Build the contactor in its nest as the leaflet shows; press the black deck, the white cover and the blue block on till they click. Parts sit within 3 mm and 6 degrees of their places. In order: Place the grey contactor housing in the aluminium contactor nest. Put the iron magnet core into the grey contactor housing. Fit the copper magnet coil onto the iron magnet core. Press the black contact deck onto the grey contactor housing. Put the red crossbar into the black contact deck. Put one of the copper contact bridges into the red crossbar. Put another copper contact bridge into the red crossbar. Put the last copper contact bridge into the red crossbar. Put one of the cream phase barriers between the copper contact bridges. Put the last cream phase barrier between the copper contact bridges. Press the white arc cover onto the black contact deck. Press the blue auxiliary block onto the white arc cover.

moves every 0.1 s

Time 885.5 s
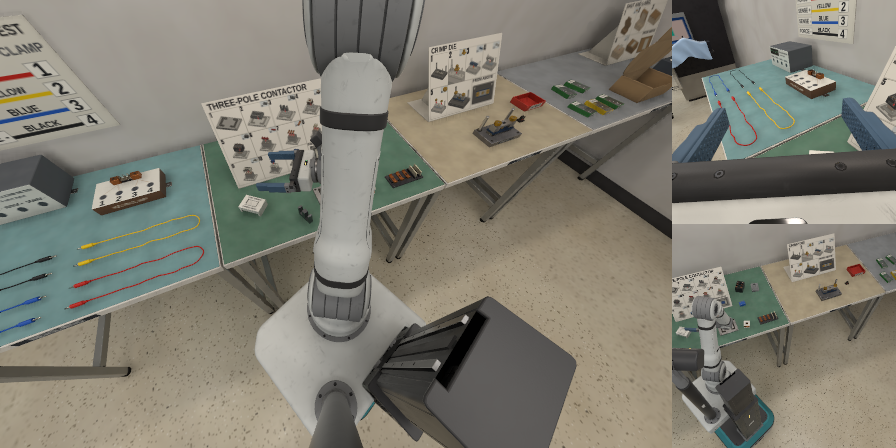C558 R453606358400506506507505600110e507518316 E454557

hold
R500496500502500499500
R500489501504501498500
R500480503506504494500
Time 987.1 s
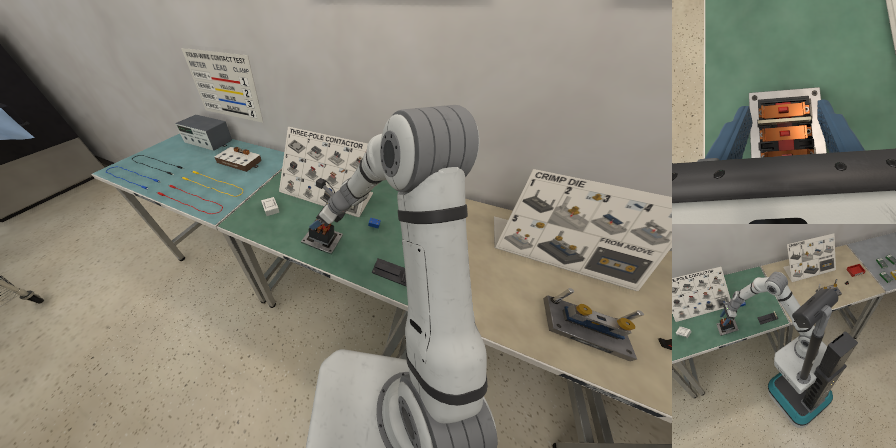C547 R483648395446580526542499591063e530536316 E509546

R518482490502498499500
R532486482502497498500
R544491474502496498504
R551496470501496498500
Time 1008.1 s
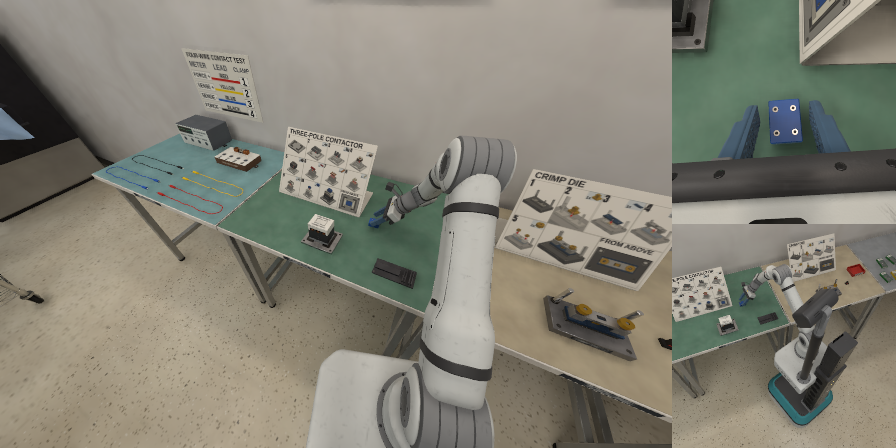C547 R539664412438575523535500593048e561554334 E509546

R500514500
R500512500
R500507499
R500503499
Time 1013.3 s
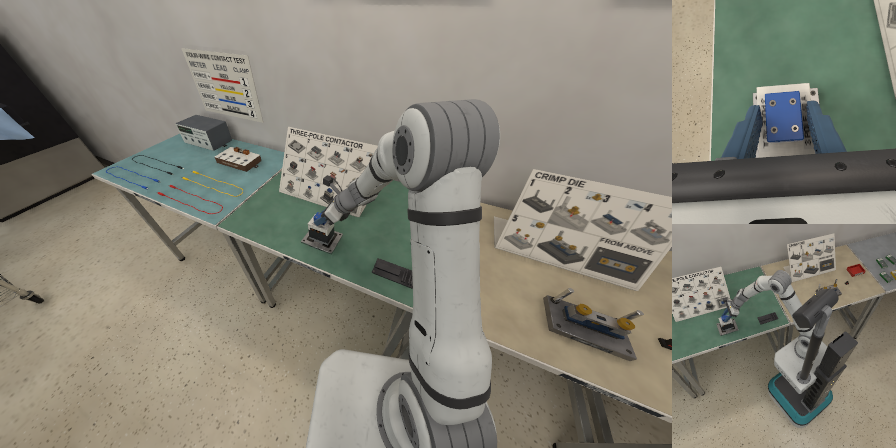C547 R486644394441576528542500591043e533534314 E509546

R500487500
R501475500502500501500
R504465499503500501500
R514459494503500501500
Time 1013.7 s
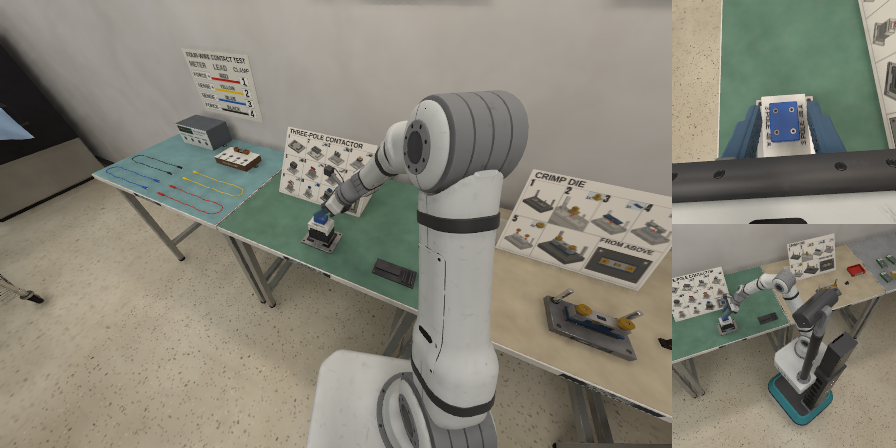C547 R487633393440574530542498591043e534530308 E509546

R524458489503500501540
R531468485501500500540
R531481485498500499540
R522494489496500499540
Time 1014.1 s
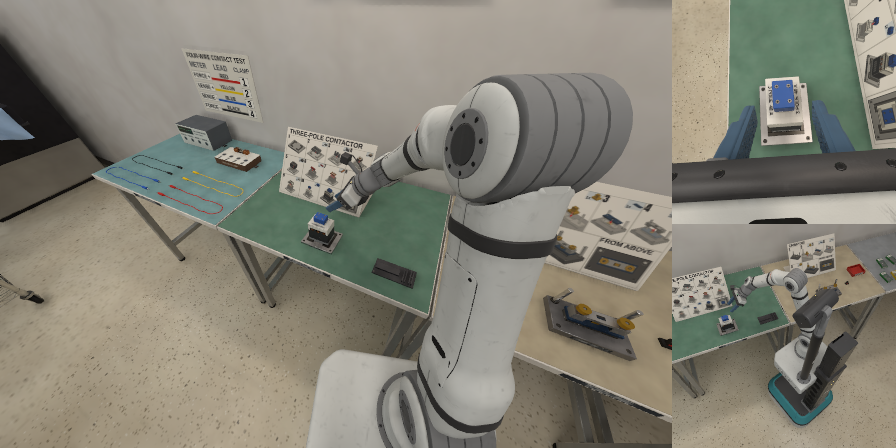C547 R499621387440574530542498591057e540524295 E509546

R513502494496500499540
R506504498498500500540
R502502500499500500539
hold
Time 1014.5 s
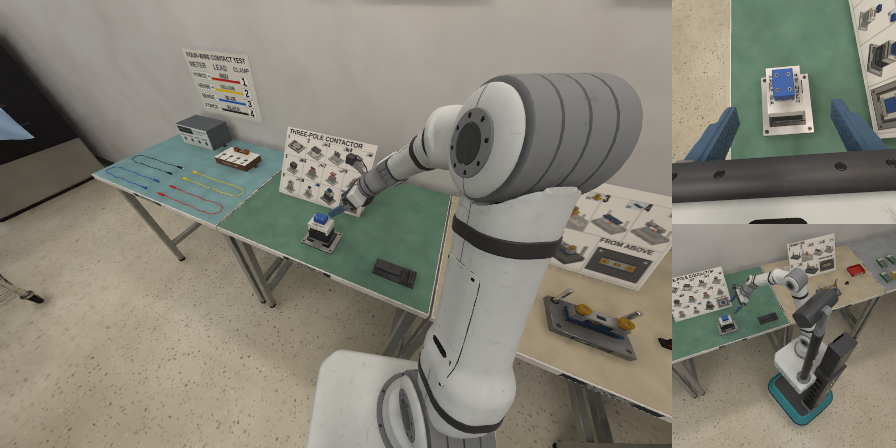C547 R502622386440575528543500591093e541523295 E509546

hold
hold
hold
hold
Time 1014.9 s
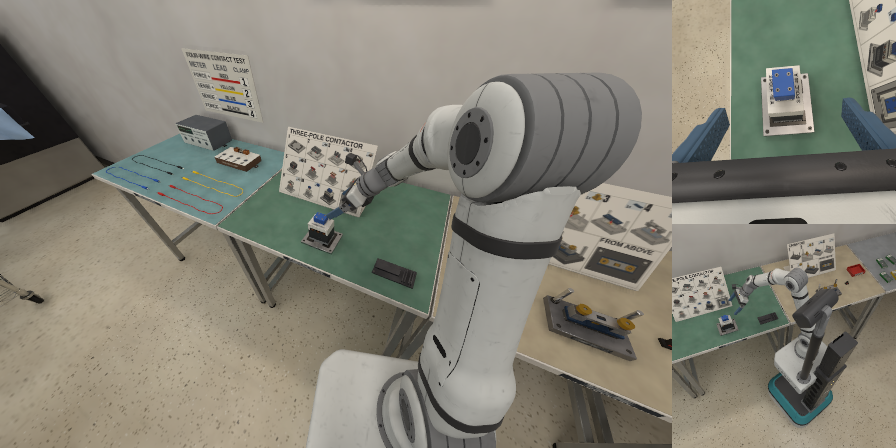C547 R502622386440575528542500591110e541523295 E509546

hold
hold
hold
hold
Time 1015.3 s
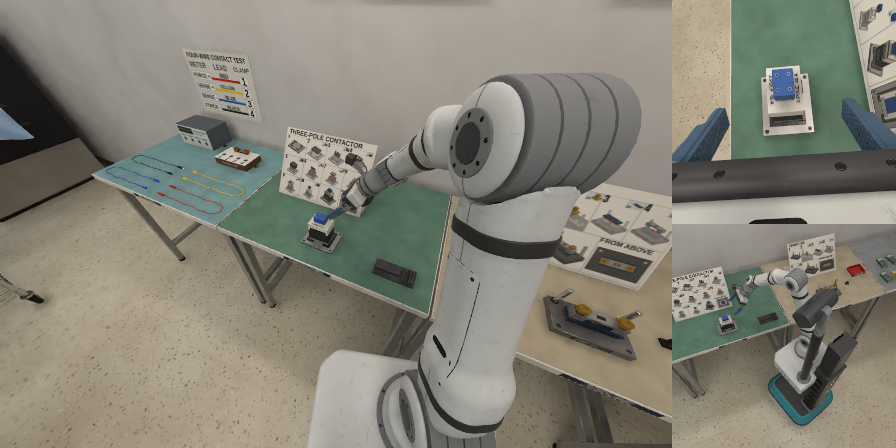C547 R502622386440575528542500591110e541523295 E509546

hold
hold
hold
hold
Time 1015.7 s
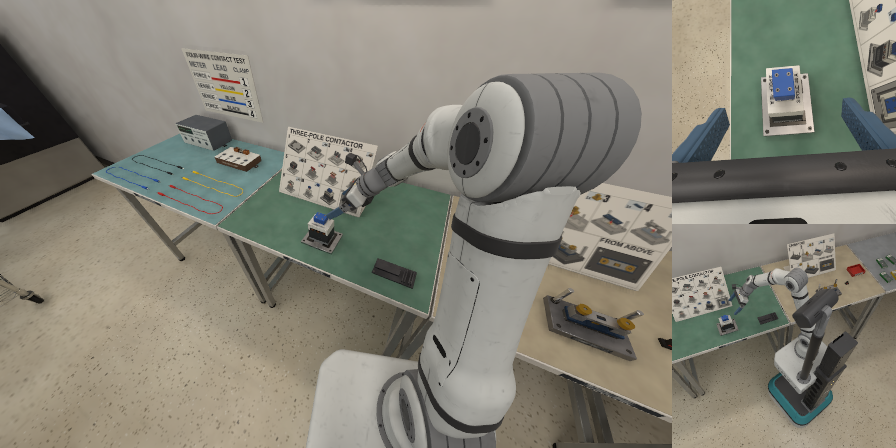C547 R502622386440575528542500591110e541523295 E509546

done
